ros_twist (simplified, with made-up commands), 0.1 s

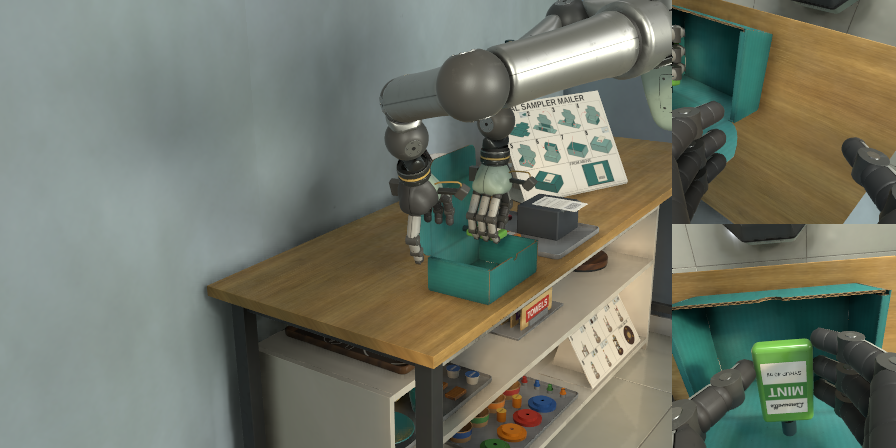R 449 56 876, 1 -1 -100, 0 100 -1, 42, tips 0 -30 144, 23 29 146, 0 29 146, -23 29 146. L 466 278 927, 8 -41 -91, -17 89 -42, 92, tips 0 56 145, 23 -54 147, 0 -54 147, -23 -55 147. Base. Camera -379 1564 1473, 61 -73 -32, -78 -63 -4

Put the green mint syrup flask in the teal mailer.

right_twist: {linear: {x: 0.000, y: 0.061, z: -0.117}, angular: {x: 0.00, y: 0.00, z: 0.00}}
right_gripper: {position: 0.027}
right_thumb: {thumb_x: 0.000, thumb_y: 0.000, thumb_z: 0.000}
right_index: {index_x: 0.000, index_y: 0.000, index_z: 0.000}
right_middle: {middle_x: 0.000, middle_y: 0.000, middle_z: 0.000}
right_ring: {ring_x: 0.000, ring_y: 0.000, ring_z: 0.000}
left_twist: {linear: {x: -0.002, y: 0.003, z: 0.000}, angular: {x: 0.00, y: 0.00, z: 0.00}}
left_gripper: {position: 0.092}
left_thumb: {thumb_x: 0.000, thumb_y: 0.000, thumb_z: 0.000}
left_index: {index_x: 0.000, index_y: 0.000, index_z: 0.000}
left_middle: {middle_x: 0.000, middle_y: 0.000, middle_z: 0.000}
left_ring: {ring_x: 0.000, ring_y: 0.000, ring_z: 0.000}
cmd_vel: {linear: {x: 0.000, y: 0.000}, angular: {z: 0.00}}
